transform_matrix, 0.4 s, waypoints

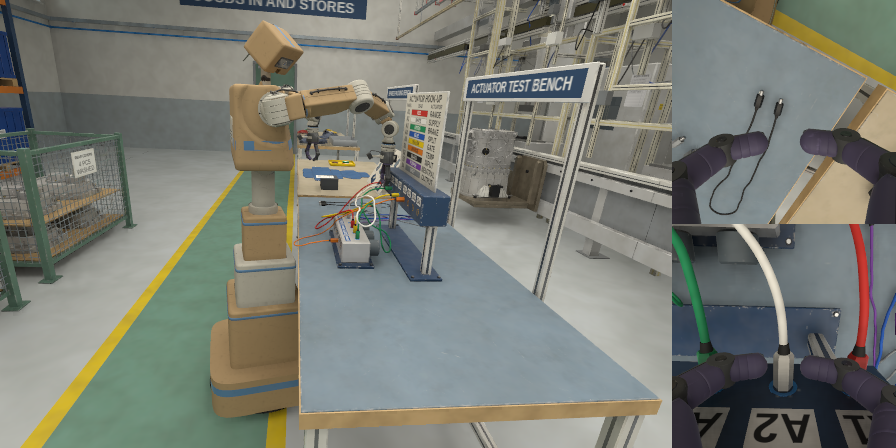R 492 -159 219, -2 0 -100, 21 98 0, 22, tips 0 -20 130, 0 19 131. L 302 361 240, 0 -1 -100, -29 96 -1, 22, tips 0 19 130, 0 -19 131. Base. Camera -169 -1564 550, 29 90 -32, 95 -29 5
right matrix: -0.977 0.211 -0.017 0.492 0.211 0.978 0.002 -0.159 0.017 -0.002 -1.000 0.219; gripper: 0.022; thumb: 0.000 -0.020 0.130; index: 0.000 0.019 0.131
left matrix: -0.956 -0.293 -0.001 0.302 -0.293 0.956 -0.006 0.361 0.002 -0.005 -1.000 0.240; gripper: 0.022; thumb: 0.000 0.019 0.130; index: 0.000 -0.019 0.131
base: 0.000 0.000 0.000

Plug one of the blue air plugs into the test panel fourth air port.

right matrix: -0.989 0.145 -0.016 0.450 0.145 0.989 0.003 -0.184 0.016 0.001 -1.000 0.276
left matrix: -0.956 -0.294 0.000 0.302 -0.294 0.956 -0.004 0.362 0.001 -0.004 -1.000 0.240; thumb: 0.000 0.020 0.130; index: 0.000 -0.020 0.131
